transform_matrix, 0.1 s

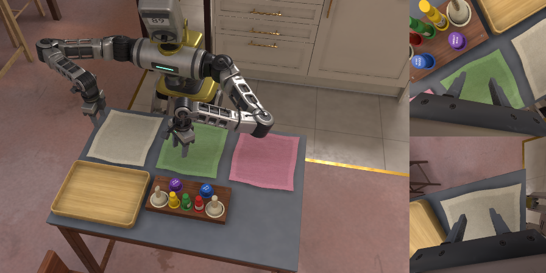R 329 -220 108, 0 0 -100, -99 -10 0, 52. L 385 160 123, 13 -9 -99, -59 -81 0, 52. Base. Camera 1197 575 1300, -59 -23 -77, -32 95 -3
right matrix: 0.102 -0.995 0.001 0.329 -0.995 -0.102 0.002 -0.220 -0.001 -0.002 -1.000 0.108; gripper: 0.052
left matrix: 0.797 -0.589 0.130 0.385 -0.582 -0.808 -0.091 0.160 0.159 -0.003 -0.987 0.123; gripper: 0.052
base: 0.000 0.000 0.000

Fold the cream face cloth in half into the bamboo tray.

right matrix: 0.102 -0.995 0.002 0.327 -0.995 -0.102 0.002 -0.222 -0.001 -0.002 -1.000 0.102
left matrix: 0.704 -0.703 0.099 0.369 -0.698 -0.711 -0.086 0.125 0.131 -0.008 -0.991 0.116
